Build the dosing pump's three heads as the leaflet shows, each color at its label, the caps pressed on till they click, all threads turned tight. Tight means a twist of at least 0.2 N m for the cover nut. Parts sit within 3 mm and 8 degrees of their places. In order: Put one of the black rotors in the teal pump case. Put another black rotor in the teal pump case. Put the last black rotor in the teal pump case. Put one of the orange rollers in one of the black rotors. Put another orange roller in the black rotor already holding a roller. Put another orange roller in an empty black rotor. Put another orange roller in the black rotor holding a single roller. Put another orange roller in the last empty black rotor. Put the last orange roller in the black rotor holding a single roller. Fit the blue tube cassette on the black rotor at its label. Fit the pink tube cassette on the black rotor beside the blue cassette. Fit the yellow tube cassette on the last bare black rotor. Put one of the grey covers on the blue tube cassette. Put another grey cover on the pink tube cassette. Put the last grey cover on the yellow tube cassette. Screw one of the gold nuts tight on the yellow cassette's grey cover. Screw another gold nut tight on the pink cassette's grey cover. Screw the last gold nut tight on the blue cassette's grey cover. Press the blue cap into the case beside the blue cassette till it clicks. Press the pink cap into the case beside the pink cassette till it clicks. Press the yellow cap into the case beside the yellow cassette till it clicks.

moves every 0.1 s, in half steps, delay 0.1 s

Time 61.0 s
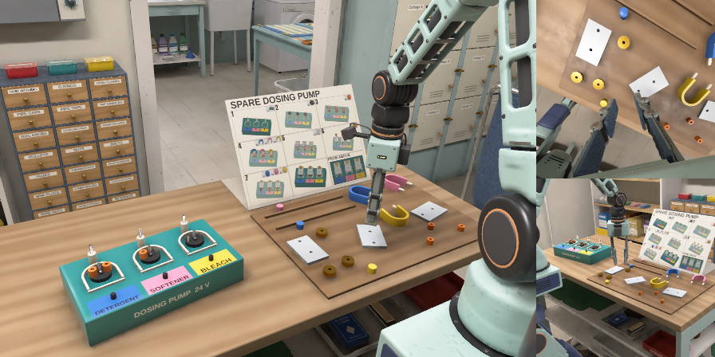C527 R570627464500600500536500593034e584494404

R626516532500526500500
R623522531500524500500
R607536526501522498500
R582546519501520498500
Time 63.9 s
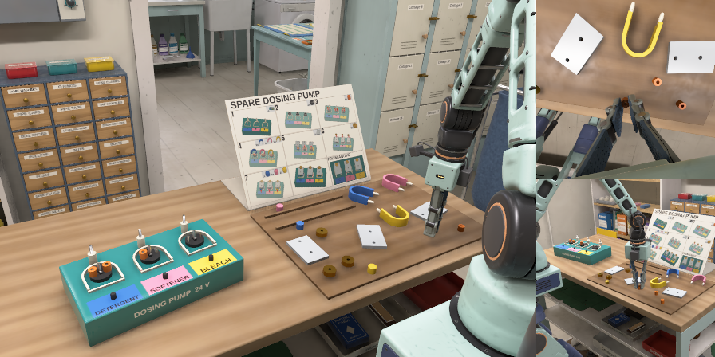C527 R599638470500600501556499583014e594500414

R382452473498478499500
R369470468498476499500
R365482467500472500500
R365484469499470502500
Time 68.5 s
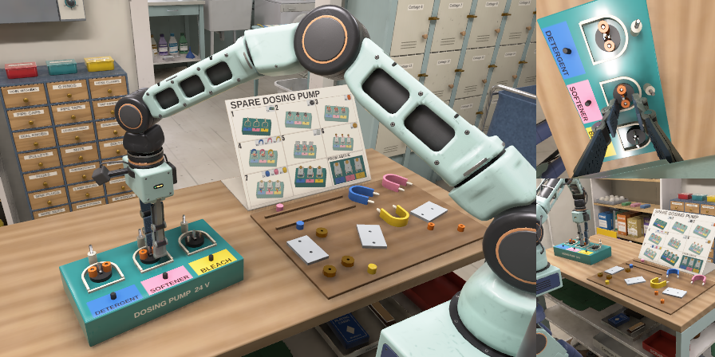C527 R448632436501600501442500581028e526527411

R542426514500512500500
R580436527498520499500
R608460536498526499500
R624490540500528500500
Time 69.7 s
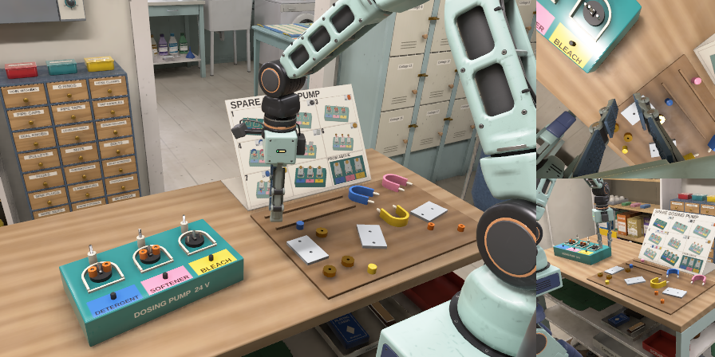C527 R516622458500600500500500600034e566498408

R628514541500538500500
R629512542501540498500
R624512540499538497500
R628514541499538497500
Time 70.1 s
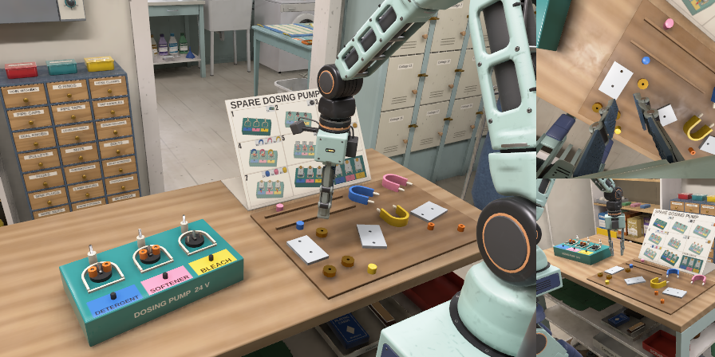C527 R543625467500600500530500595034e575497409

R627514543500538500500
R628514541501536498500
R628514541501534498500
R626514540501534498500
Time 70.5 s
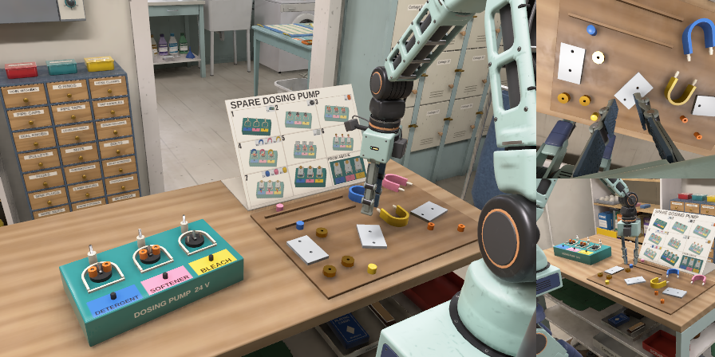C527 R571628476500600500555500584034e584499413

R626516540501532498500
R624520540501530498500
R608530536502528501500
R587538529502524501500
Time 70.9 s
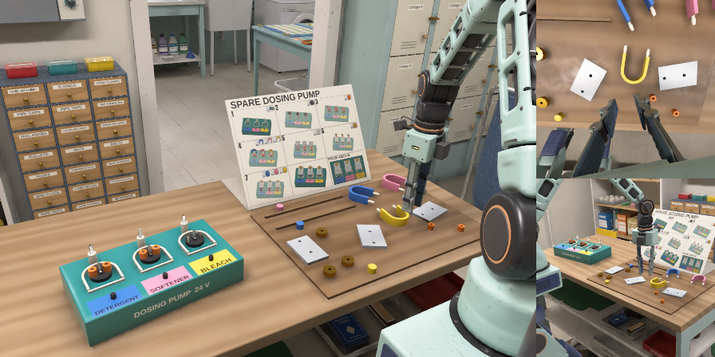C527 R599632485500600499573500568034e594505421

R557542517501518498500
R528538510501512498500
R509522503
R502508501
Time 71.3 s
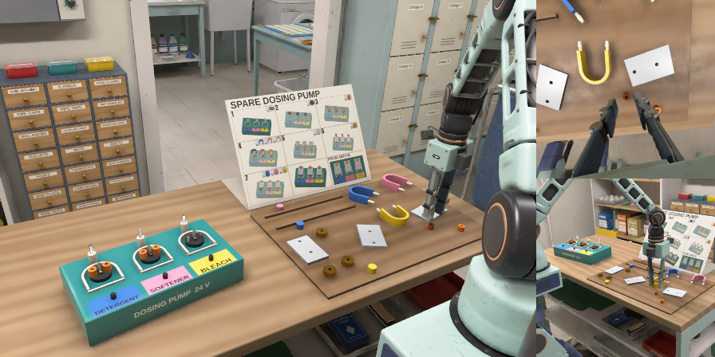C527 R609641488500600500581501559034e598510426

hold
hold
hold
hold
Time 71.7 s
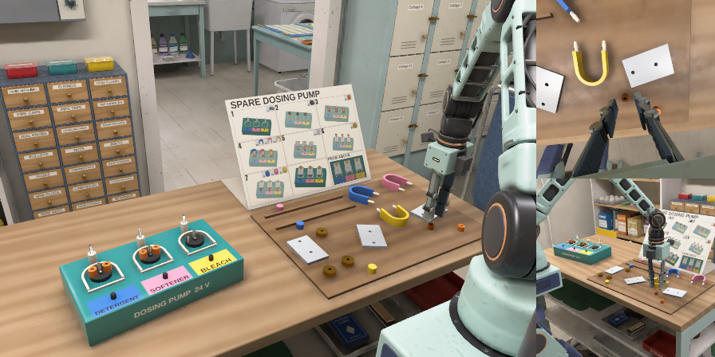C527 R609641488500600500581500559034e597510426

R499518497
R499534497
R499534497
R500524500
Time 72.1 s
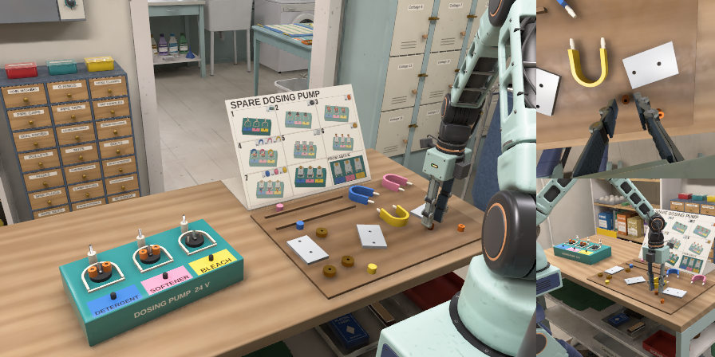C527 R609647488500600500581500559034e598512429

R500514500
hold
R500500500
R500500500500500500466
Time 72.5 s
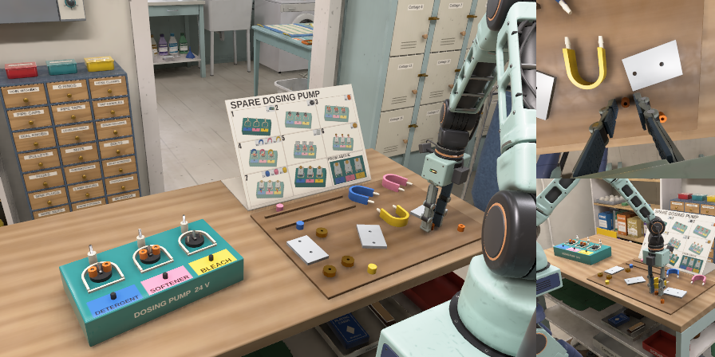C527 R609648488500600500581500559034e598513430

R500500500
hold
hold
hold
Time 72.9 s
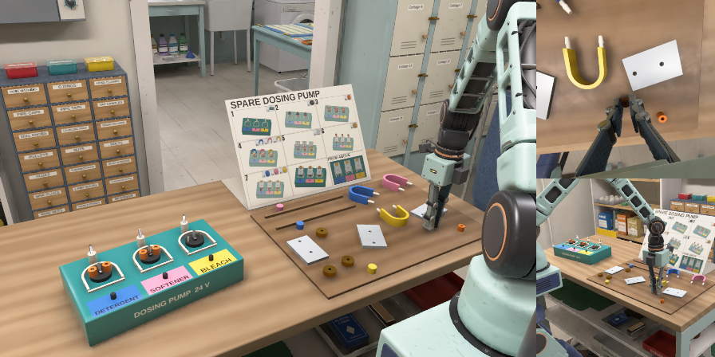C527 R609648488500600500581500559014e598513430

hold
hold
hold
R496470499
R489442496500498500500
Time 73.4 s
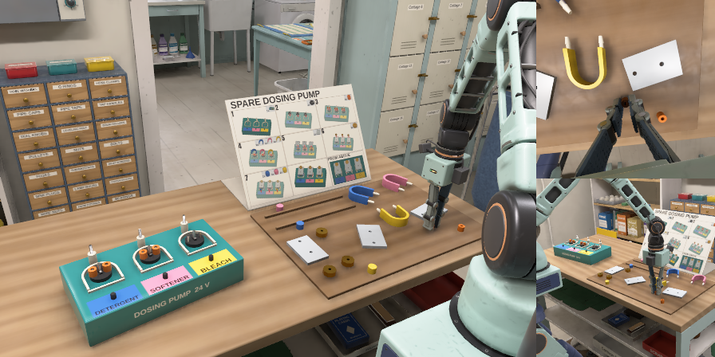C527 R609646488500600500581500559014e598512428

R452432486500488500500
R413442477500478500500
R386458468498472499500
R377472465498470499500
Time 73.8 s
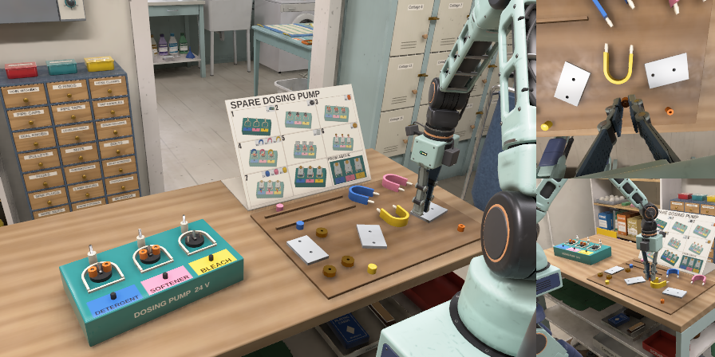C527 R593633483500600501572499570014e590503419

R375482464500466500500
R375484464500464500500
R375484464497462501500
R375484464497460501500
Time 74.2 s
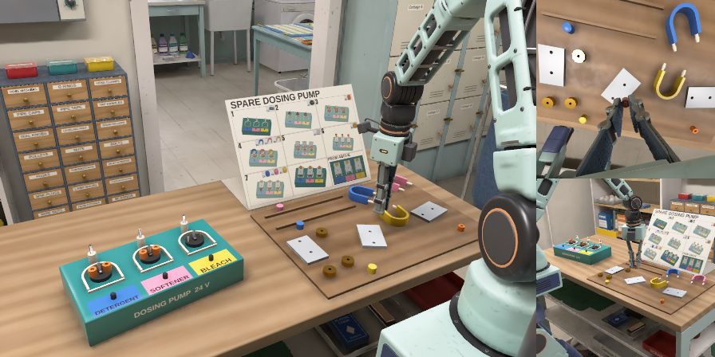C527 R565629475501600501551499586014e580499413

R375486464499460502500
R375484464499458502500
R374484466500458500500
R374484466500458500500
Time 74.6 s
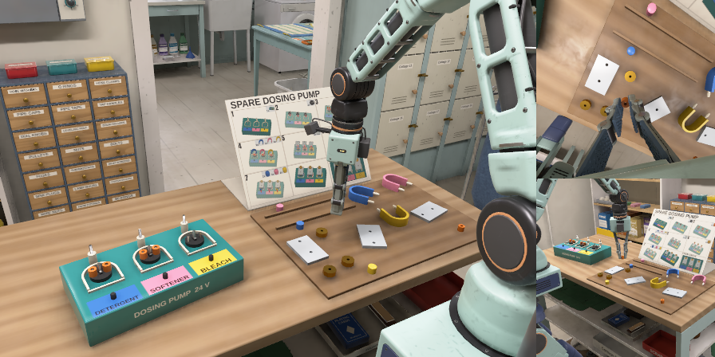C527 R538626467501600500521499598014e572498410

R372484465499458502500
R374484466499458502500
R375486464499458502500
R375486464499460502500
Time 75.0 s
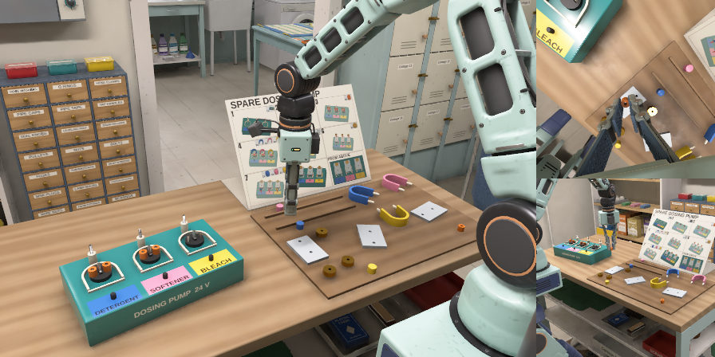C527 R510623460501600500489500599014e562501410

R374484466499460502500
R374484466500462500500
R375488464500464500500
R375492464501466503500
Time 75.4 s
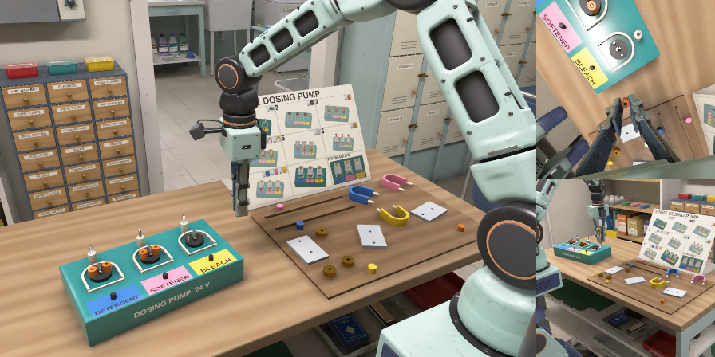C527 R483619452501600500461501592014e549508412

R390506469501470503500
R409520476499474502500
R442532485499480502500
R473536493501486503500
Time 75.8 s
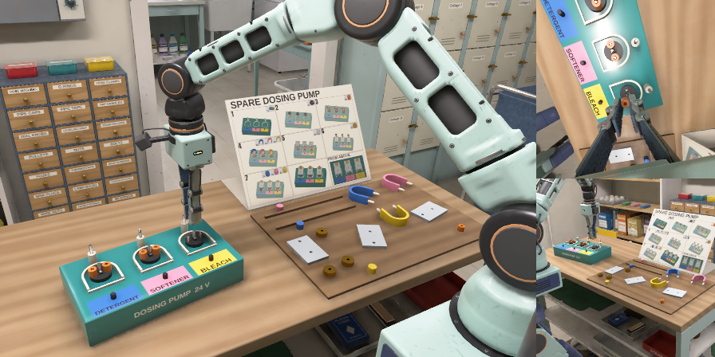C527 R463623446501600500444501583014e537518414

R492522497
hold
hold
R505510504
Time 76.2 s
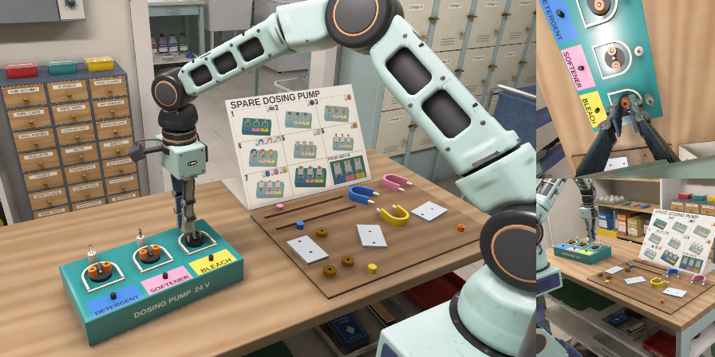C527 R462626446500600500441500581014e536519414

R506520506
R504520506
R502514501
R500510500
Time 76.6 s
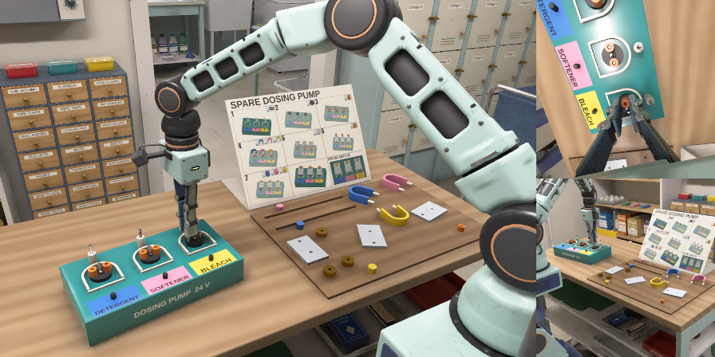C527 R463630447500600500442500581014e536521415

R500510500
R500514500
R500514500
R500512500
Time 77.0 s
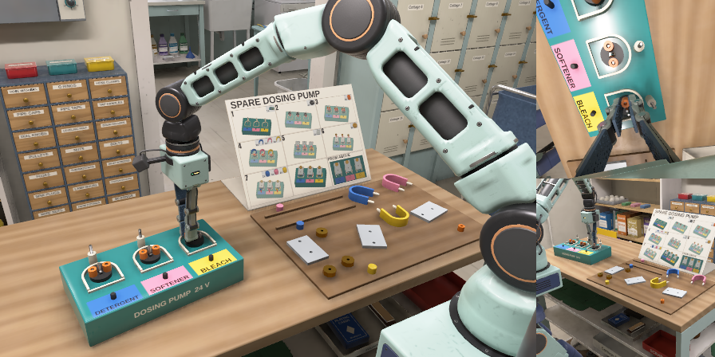C527 R463632447500600500442500581014e535522416

R500508500
hold
hold
R500504500500500500514
hold
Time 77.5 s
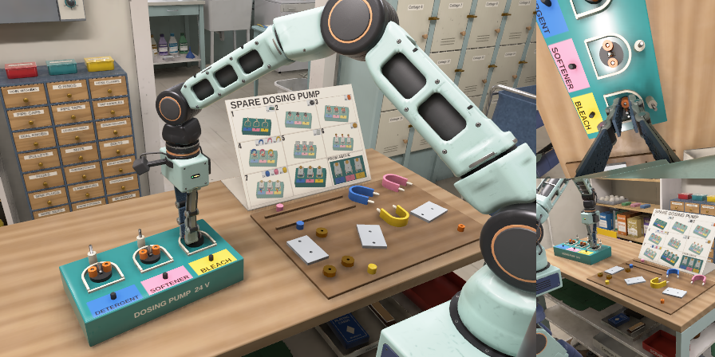C527 R463633447500600500442500581014e535522416

hold
hold
hold
hold
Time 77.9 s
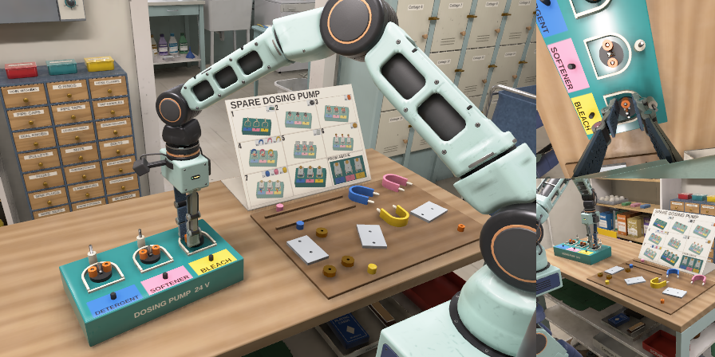C527 R463634447500600500442500581028e535522416

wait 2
R503470499
R510440501500504500506
R545426511500510500500
R582434519498516499500
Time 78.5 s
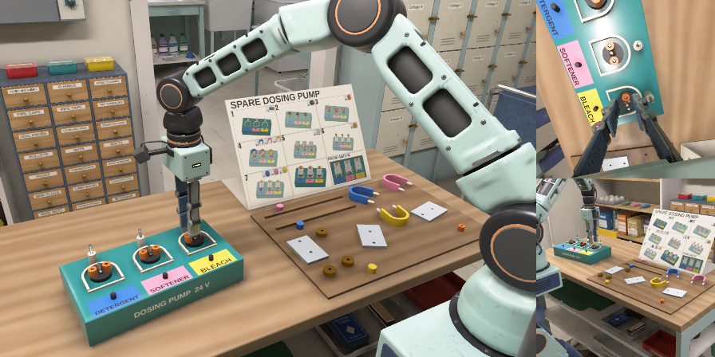C527 R467623447500600501444499583034e540516414

R611460527498520499500
R627490530500522500500
R631510532500524500500
R631514532499526497500
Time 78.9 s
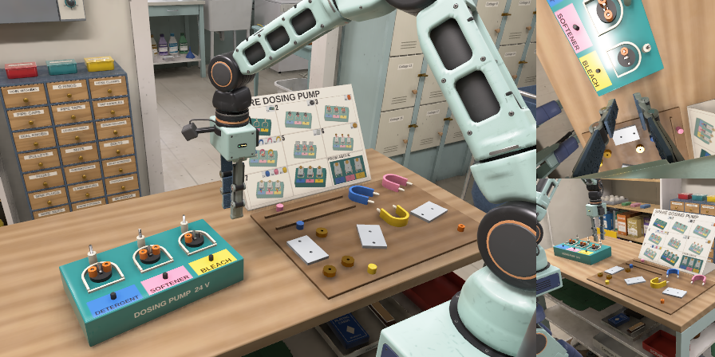C527 R493619454499600501459499591034e556504411

R629514531499528497500
R629514531499528497500
R629514531498530499500
R631514532500530500500
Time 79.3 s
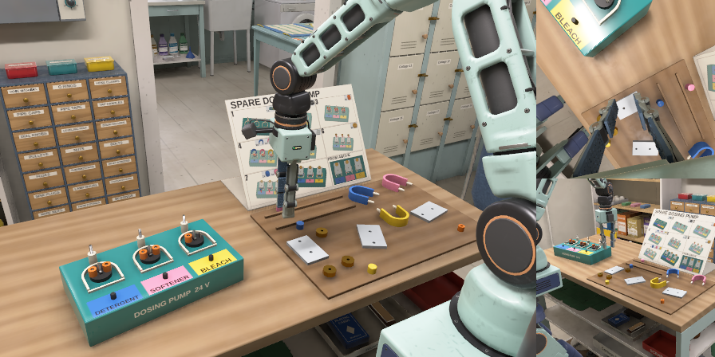C527 R521622461499600500479500598034e569499409

R629514531501530498500
R631514532501532498500
R629516531499532497500
R629514531498530499500
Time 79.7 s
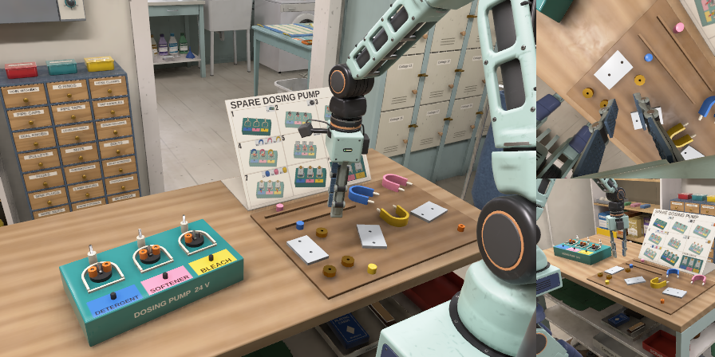C527 R550626468500600500503500600034e579497409

R629514531500530500500
R631516532501530498500
R629516531501530498500
R628514533501530498500
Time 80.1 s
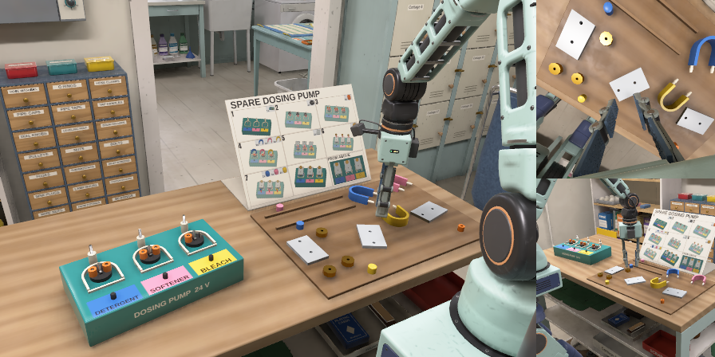C527 R578629475499600500526500597034e588498412

R629514531501528498500
R629514531501526498500
R631518532500526500500
R627520530500526500500
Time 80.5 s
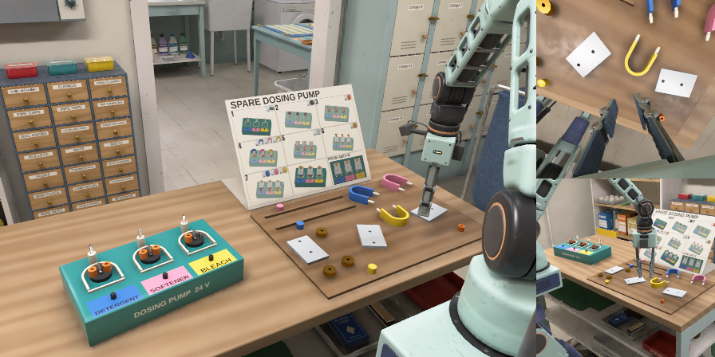C527 R606632482499600499545501589034e599503417

R613526528501522498500
R594530523501520498500
R560534516503514499500
R533534509503508499500
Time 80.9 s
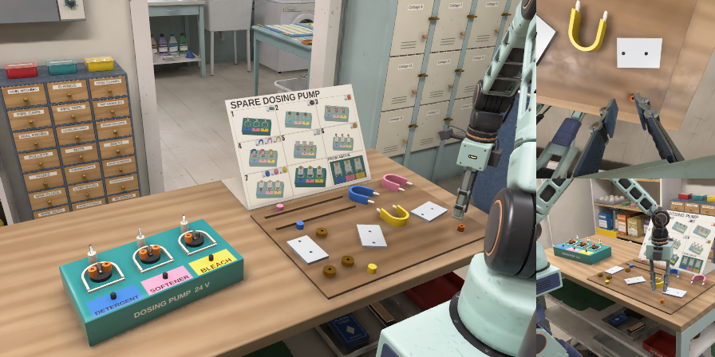C527 R627639487499600499557501582034e608510424

R512522502501504498500
R504506501501502498500
hold
hold
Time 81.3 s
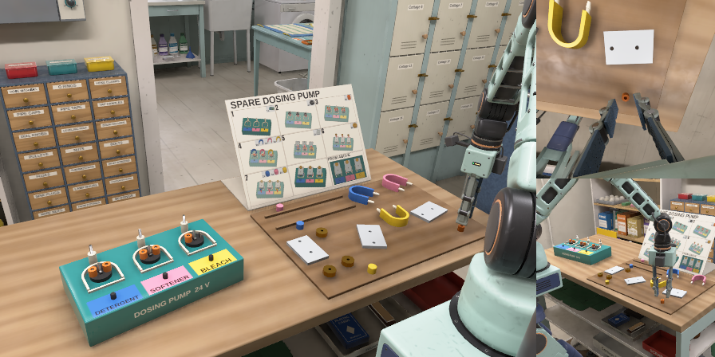C527 R628641487500600500559500581034e609512425

R498518499
R499532502
R500534500
R500524500
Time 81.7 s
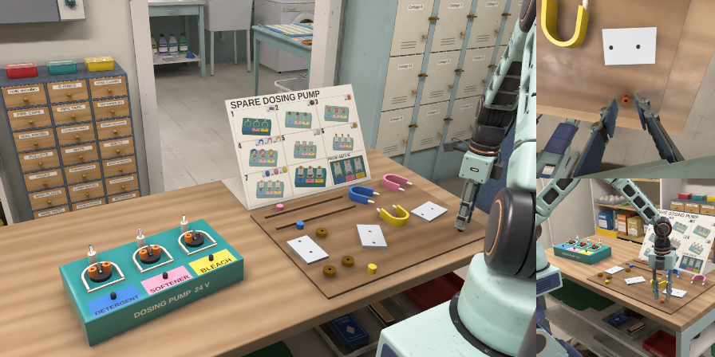C527 R628647487500600500559500581034e610514428

R498514499
hold
hold
R500500500500500500466
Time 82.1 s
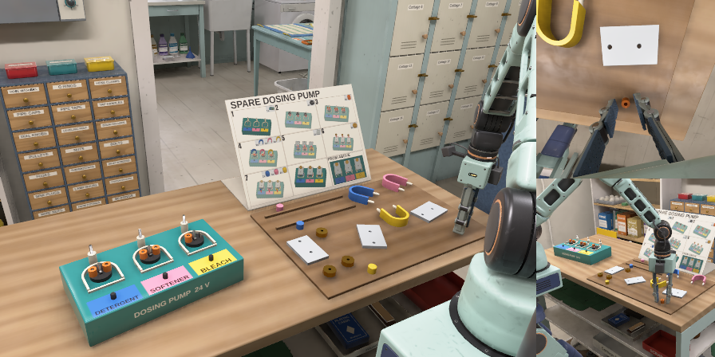C527 R628648487500600500559500581034e610515428

hold
hold
hold
hold
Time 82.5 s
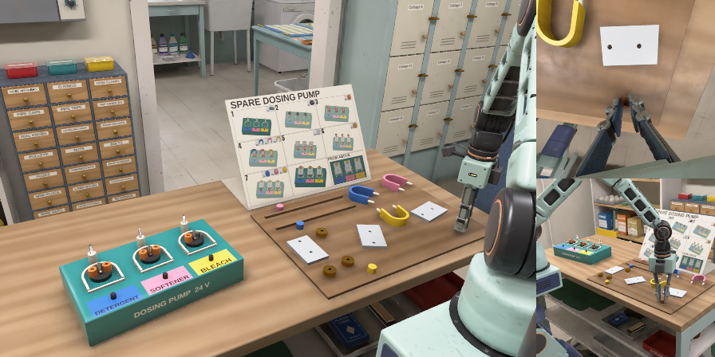C527 R628648487500600500559500581015e610515428

hold
hold
hold
R496468499
R484438497500496500500
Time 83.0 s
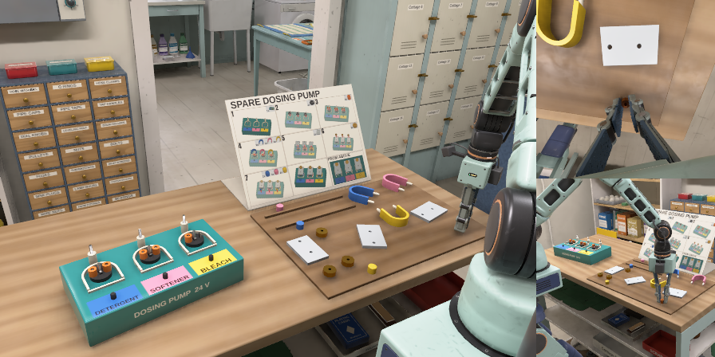C527 R628646487500600500559500581015e609514427

R443432487500490500500
R400446477500482500500
R377462471498478499500
R367476468498476499500
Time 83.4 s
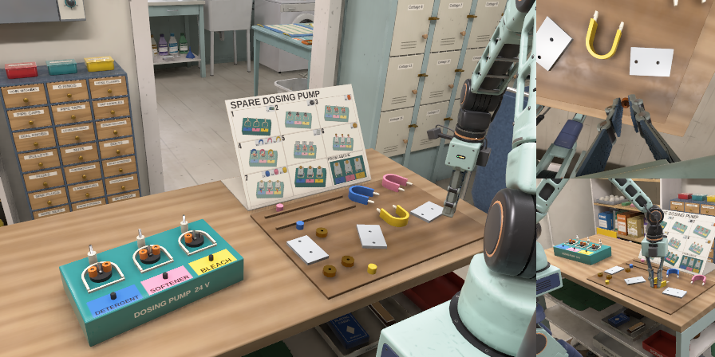C527 R609634483500600501549499587015e600504418

R365484469497474501500
R365486469499472502500
R365486469499470502500
R367486470499468502500
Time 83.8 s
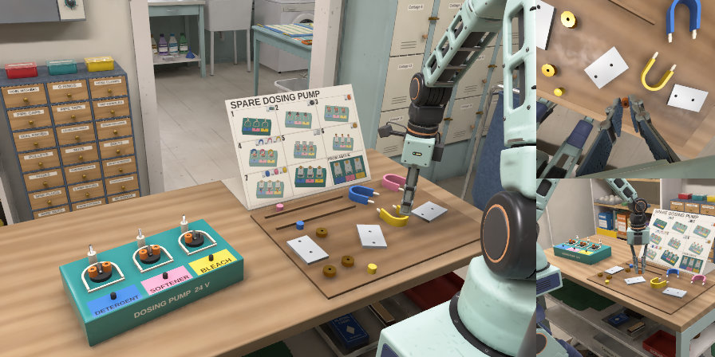C527 R579630476500600501530499596015e588499413

R367486470498468499500
R365486469498468499500
R365486469499466502500
R369486470499466502500
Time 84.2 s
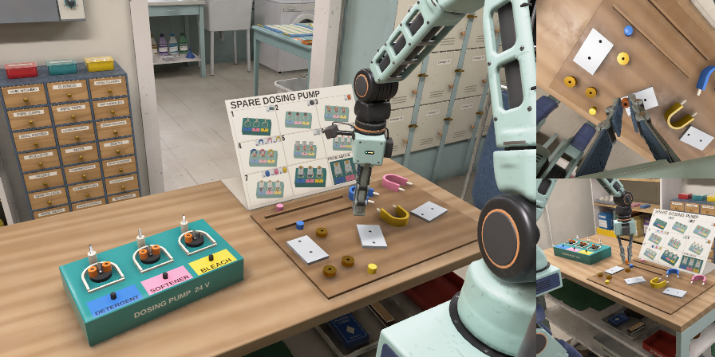C527 R550627469501600500505500600015e578498410

R367486470499466502500
R363486468499466502500
R364486471499466502500
R367486470499468502500
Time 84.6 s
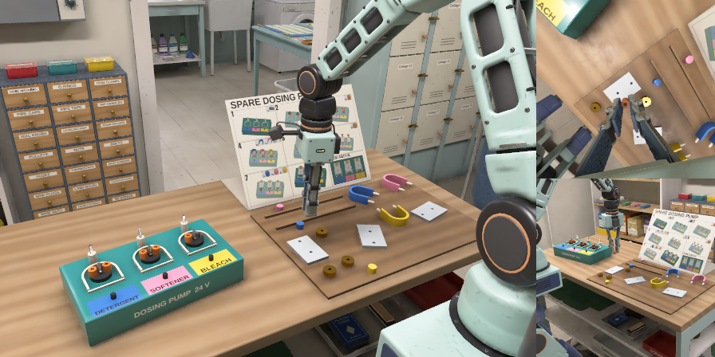C527 R521624462501600500479500598015e567500411

R365486469499470502500
R365486469501470503500
R367488470502472501500
R367492470500472500500
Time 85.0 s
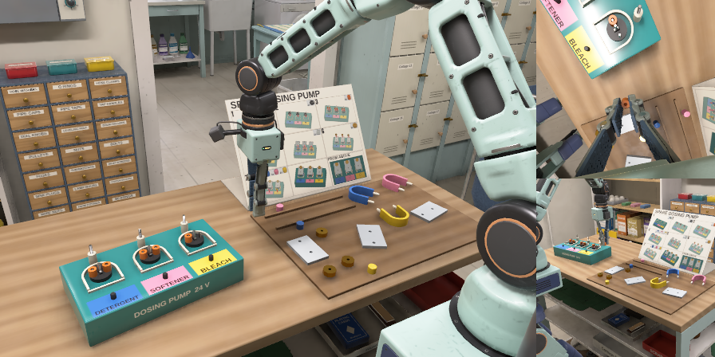C527 R491621455501600500458500591015e554506413

R378502474499476502500
R396512477501478503500
R431524485501484503500
R463532492501490503500
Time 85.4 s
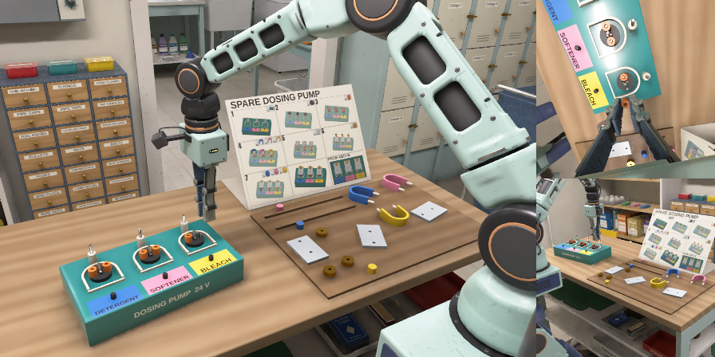C527 R469623450501600500444501583015e540516415

R486524497
R496508499499498502500
R502500501
hold
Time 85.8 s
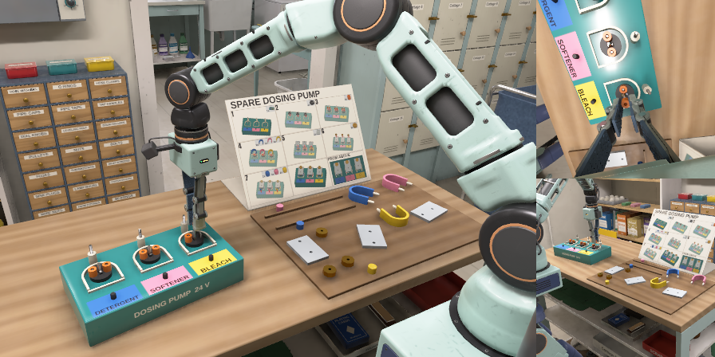C527 R467626450500600500442500581015e539518416

hold
hold
R503506503
R508514507
R506516506
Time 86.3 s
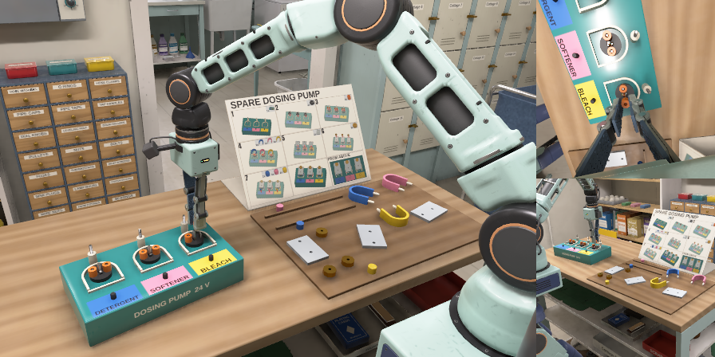C527 R467627450500600500442500581015e539519417

R501512503
R500512500
R501512498
R500514500
